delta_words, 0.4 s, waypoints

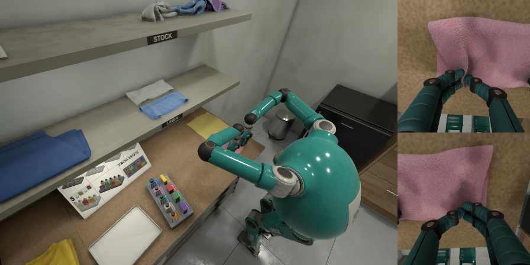R 353 924 839, 1 100 0, 69 -1 72, 0, tips 0 -6 145, 12 5 147, -12 5 147. L 256 924 739, 0 100 0, 69 1 72, 0, tips 0 9 147, 12 -6 148, -12 -6 148. Base. Camera 949, 3 70 71, 100 -5 0

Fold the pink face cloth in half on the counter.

R left 2 up 10 tipleft 1 open 1t500510496i500490497m500490497 L left 2 up 9 away 2 tipaway 0t500481490i500515493m500516491 B500500500
